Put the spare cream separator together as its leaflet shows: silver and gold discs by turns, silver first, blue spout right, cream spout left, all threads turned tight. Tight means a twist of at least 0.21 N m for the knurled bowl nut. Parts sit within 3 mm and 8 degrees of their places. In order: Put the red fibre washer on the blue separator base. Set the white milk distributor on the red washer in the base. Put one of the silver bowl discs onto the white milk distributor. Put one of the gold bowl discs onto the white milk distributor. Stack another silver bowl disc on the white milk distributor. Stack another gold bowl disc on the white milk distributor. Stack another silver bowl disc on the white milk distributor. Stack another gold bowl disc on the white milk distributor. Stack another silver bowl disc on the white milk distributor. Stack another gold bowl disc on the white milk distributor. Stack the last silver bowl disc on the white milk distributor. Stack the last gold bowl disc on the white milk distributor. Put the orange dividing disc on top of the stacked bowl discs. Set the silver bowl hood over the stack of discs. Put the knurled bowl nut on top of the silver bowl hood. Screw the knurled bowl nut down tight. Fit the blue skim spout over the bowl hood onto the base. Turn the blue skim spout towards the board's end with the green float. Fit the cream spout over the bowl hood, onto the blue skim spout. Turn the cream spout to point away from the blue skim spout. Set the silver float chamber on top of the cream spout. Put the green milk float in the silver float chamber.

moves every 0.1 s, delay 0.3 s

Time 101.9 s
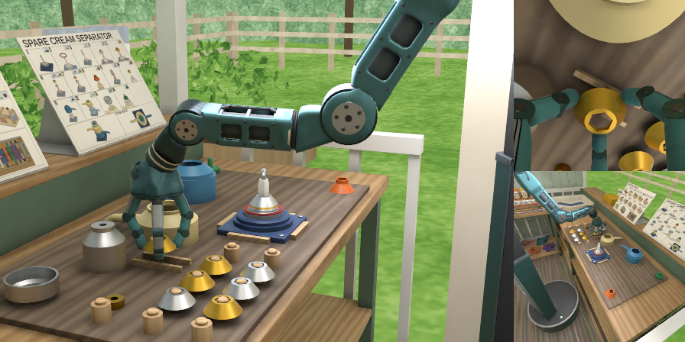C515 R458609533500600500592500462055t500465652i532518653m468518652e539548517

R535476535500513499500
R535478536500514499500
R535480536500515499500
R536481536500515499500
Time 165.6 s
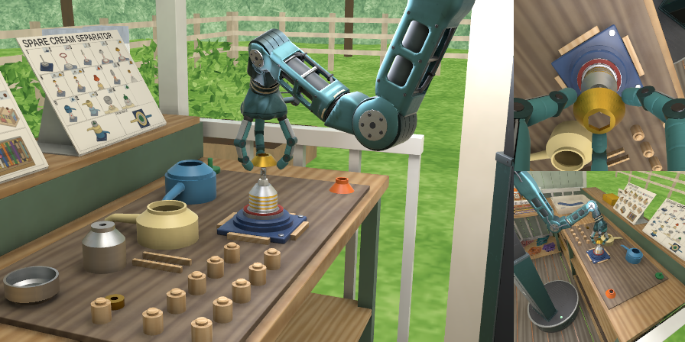C515 R505584582500600500515500401058t500463652i532518652m467519653e556554529

R500528500
R500530500
R500524500
R500518500
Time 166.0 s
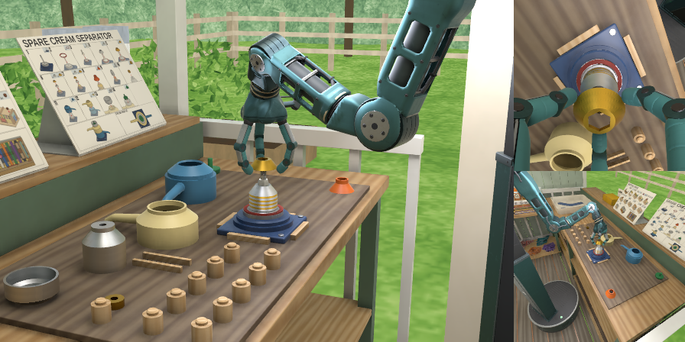C515 R505588582500600499515499401058t500463652i532518652m467519653e557554529

R500513499
R501507499
hold
hold
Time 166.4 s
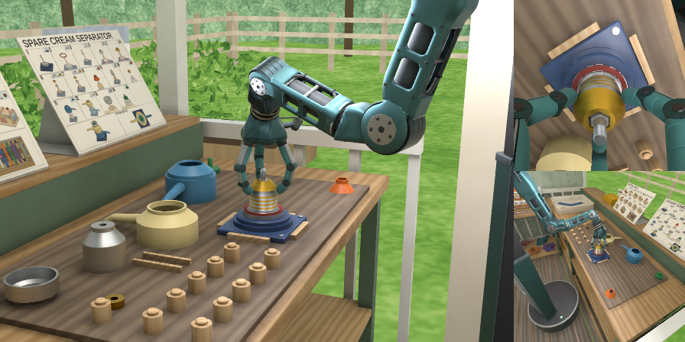C515 R505598582500600499515499401058t500463652i532518652m467519653e560555527

hold
Rt500501500i499499500m501499500
Rt500501500i501500500m501500500
Rt500499500m499501500
Rt500498500i502501500m498501500
Rt500497500i502501500m497501500
Rt500497500i503502500m497502500
Rt500496500i504502500m497502500
hold
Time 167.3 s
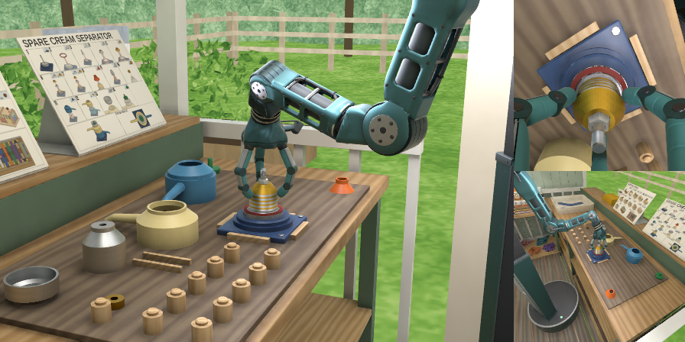C515 R505599582500600499516499401062t500461652i533519652m466520653e560555527

hold
hold
R500492501
R500480503
R503473515500501500500
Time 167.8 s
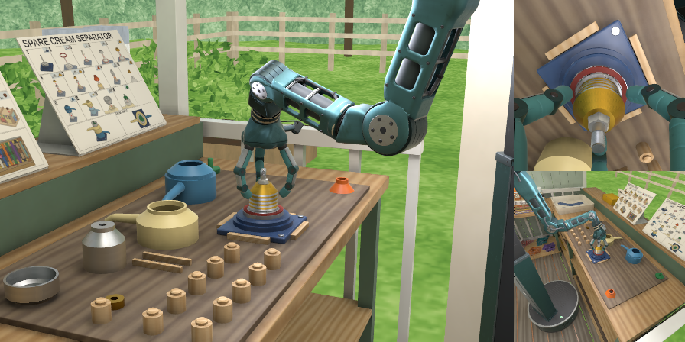C515 R505599582500600499516499401069t500457652i537521652m463521653e560555527

R509475532500504500500
R515483545500505500500
R519494550500506500500
R523502550500506499500
